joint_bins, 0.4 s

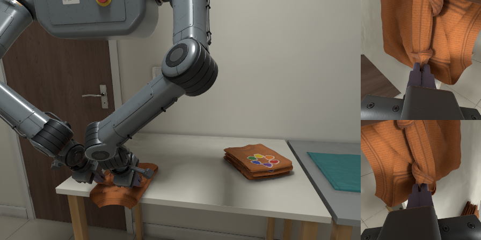R joints -47 13 -63 83 63 2 -70, -18 -71 48, 66 0 -75, 75 0 66, 4. L joints -47 13 -63 82 63 2 -71, -15 69 49, 66 0 -75, -75 0 -66, 6. Torso joints 616. Base. Camera -704 -383 467, 94 20 -26, 21 -98 -2

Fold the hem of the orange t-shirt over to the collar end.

128 128 128 127 128 129 129 56 129 128 128 129 128 127 127 56 128 128 128 128
